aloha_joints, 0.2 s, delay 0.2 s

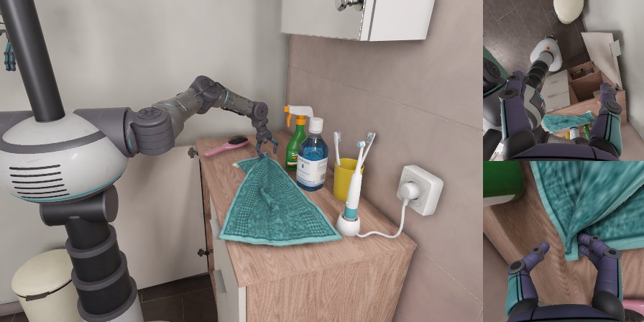R joints 102 21 -51 55 -134 48 28, 352 -512 849, 4 -28 -96, -3 96 -28, 33, tips 0 -22 96, 8 22 97, -8 23 96. L joints 161 32 56 83 144 109 22, 262 170 1188, 0 0 -100, 94 -34 0, 83, tips 0 50 96, 8 -49 97, -8 -49 97. Torso joints 286. Camera -618 -322 1290, 90 -8 -43, -10 -100 -1
[2.816, 0.565, 0.979, 1.452, 2.520, 1.910, 0.384, 1.00, 0.000, 0.050, 0.096, 0.008, -0.049, 0.097, -0.008, -0.049, 0.097, 1.778, 0.369, -0.896, 0.961, -2.339, 0.845, 0.496, 0.40, 0.000, -0.022, 0.096, 0.008, 0.022, 0.097, -0.008, 0.023, 0.096, 0.286]

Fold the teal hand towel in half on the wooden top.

[2.816, 0.566, 0.979, 1.452, 2.520, 1.910, 0.384, 1.00, 0.000, 0.050, 0.096, 0.008, -0.049, 0.097, -0.008, -0.049, 0.097, 1.685, 0.472, -0.943, 0.715, -2.333, 0.933, 0.652, 0.39, 0.000, -0.022, 0.096, 0.008, 0.022, 0.097, -0.008, 0.022, 0.096, 0.286]
